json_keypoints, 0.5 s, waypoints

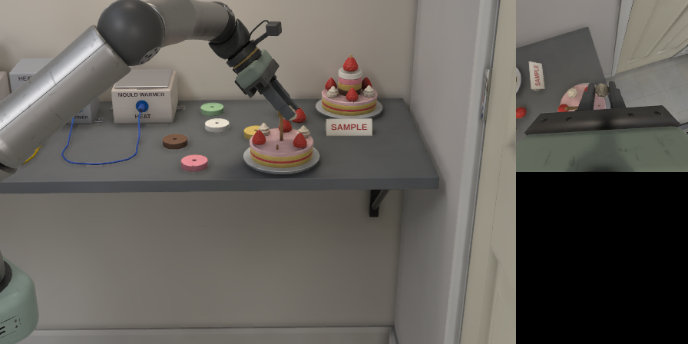R 704 -103 141, 36 -54 -76, -84 -54 -1, 26. Camera -398 -1152 733, 63 65 -43, 72 -70 -1
{"arm": {"points": [660.8, -38.2, 231.9, 722.9, -90.9, 140.8, 684.4, -115.8, 140.5]}}

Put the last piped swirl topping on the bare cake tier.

{"arm": {"points": [675.7, 2.4, 180.2, 723.0, -63.0, 88.6, 680.7, -78.3, 88.7]}}
